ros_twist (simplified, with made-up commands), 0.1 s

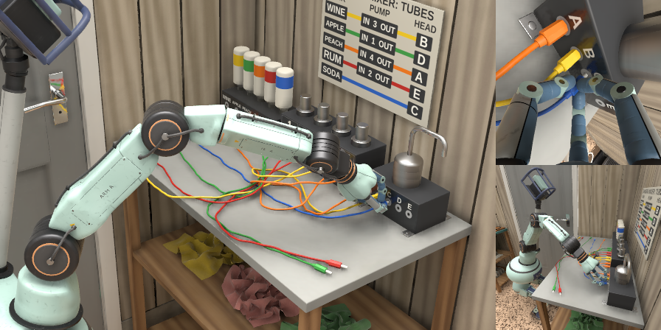R 692 -299 56, 71 -7 -70, 37 -81 46, 7, tips 0 -13 146, 6 3 142, -13 8 146. Base. Camera -453 -1343 975, 51 71 -48, 82 -58 1

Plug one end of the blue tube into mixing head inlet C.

twist: {linear: {x: 0.003, y: -0.005, z: 0.004}, angular: {x: 0.65, y: 0.04, z: 0.02}}
gripper: {position: 0.000}
thumb: {thumb_x: 0.000, thumb_y: 0.000, thumb_z: 0.000}
index: {index_x: 0.000, index_y: 0.000, index_z: 0.000}
middle: {middle_x: 0.000, middle_y: 0.000, middle_z: 0.000}
cmd_vel: {linear: {x: 0.000, y: 0.000}, angular: {z: 0.00}}
